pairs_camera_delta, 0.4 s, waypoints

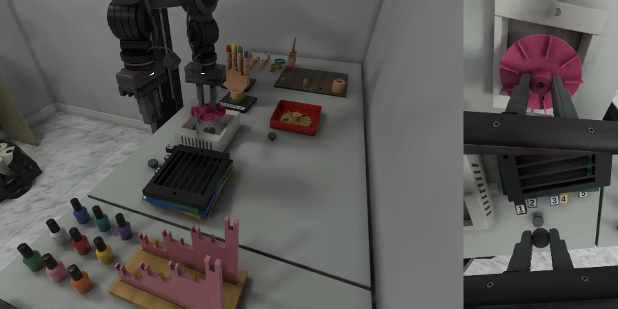R -193 -92 630, 0 79 62, -36 57 -73, 21. L -75 -156 811, 0 79 62, -96 -16 21, 26. Base. Camera 495, 0 -79 -61

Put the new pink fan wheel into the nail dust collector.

R: position x=+0 y=+0 z=+0 grip=-21 | L: position x=+0 y=+19 z=+14 rotation rx=-0.2 ry=+0.0 rz=+0.0 grip=-26 | base forward=+0 left=+0 turn_left=+0.0
